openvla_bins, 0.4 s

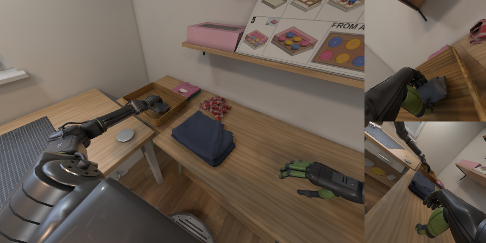R 371 209 409, -21 50 84, -67 -70 25, 52, tips 15 13 124, 21 80 125, 4 81 126, -12 81 122, -28 82 109. L -161 -105 837, 15 31 94, -29 92 -26, 55, tips 15 -12 124, 21 -82 126, 4 -82 125, -12 -82 122, -28 -84 109. Base. Head 29 46. Camera 1432, 0 -70 -72

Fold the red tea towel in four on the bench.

128 128 128 128 128 128 138 128 128 128 128 128 128 128 128 128 128 128 128 128 128 128 127 122 117 117 125 131 146 128 128 128 128 128 128 128 128 128 128 128 128 128 128 128 128 128 128 128 128
